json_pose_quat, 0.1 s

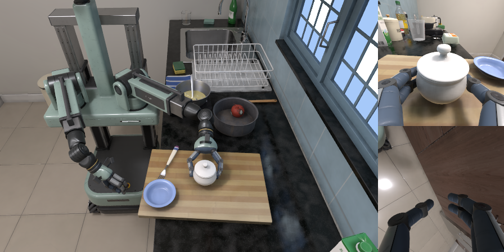R 527 151 712, 20 57 -80, 29 75 60, 27, tips 0 -23 145, 12 21 147, -12 21 147. L 588 510 899, 95 -8 -29, -8 -100 0, 78, tips 0 50 145, 12 -46 146, -12 -44 146. Camera 1162 439 1689, -73 2 -69, 3 100 -1
{"right": {"position": [0.527, 0.151, 0.712], "rotation": [0.052, 0.171, 0.933, 0.313], "gripper": 0.027, "thumb": [0.000, -0.023, 0.145], "index": [0.012, 0.021, 0.147], "middle": [-0.012, 0.021, 0.147]}, "left": {"position": [0.588, 0.510, 0.899], "rotation": [0.024, 0.804, -0.032, 0.594], "gripper": 0.078, "thumb": [0.000, 0.050, 0.145], "index": [0.012, -0.046, 0.146], "middle": [-0.012, -0.044, 0.146]}}

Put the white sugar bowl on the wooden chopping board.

{"left": {"position": [0.588, 0.510, 0.893], "rotation": [0.028, 0.804, -0.033, 0.593], "gripper": 0.063, "thumb": [0.000, 0.012, 0.138], "index": [0.012, -0.016, 0.141], "middle": [-0.012, -0.015, 0.142]}}
